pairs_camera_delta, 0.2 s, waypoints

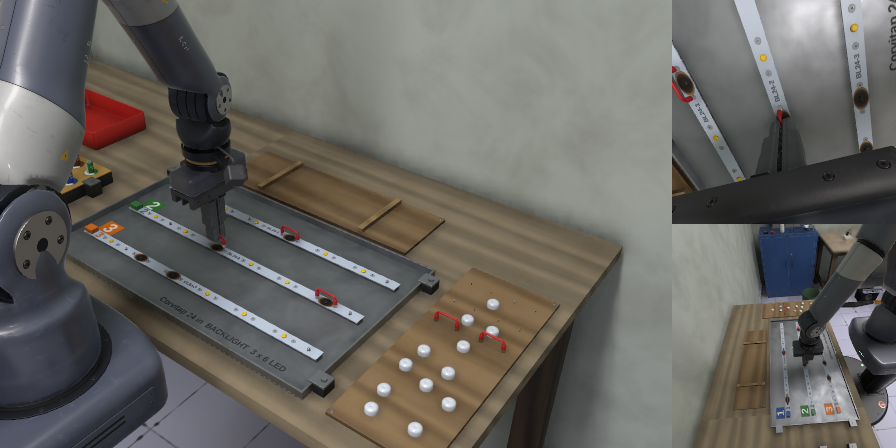R -184 11 1088, 0 83 55, -61 44 -66, 2. Base. Camera 640, 1 -84 -55

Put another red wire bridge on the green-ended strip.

position x=+0 y=+8 z=+6 rotation rx=+0.0 ry=+0.3 rz=+0.3 grip=-2 | base forward=+1 left=+0 turn_left=+0.0
